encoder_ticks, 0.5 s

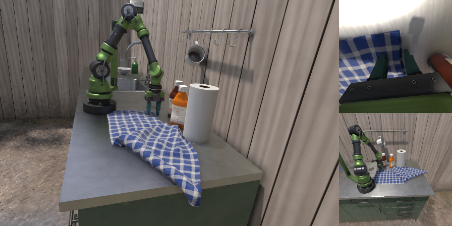R joints -43 23 -35 135 18 33 36, 282 53 15, 0 0 -100, 85 53 0, 40. Camera 561 -962 385, -17 93 -32, 97 22 11
1562,2306,1652,3587,2258,2424,2453,40

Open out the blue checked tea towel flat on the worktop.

1564,2308,1655,3587,2262,2422,2451,28
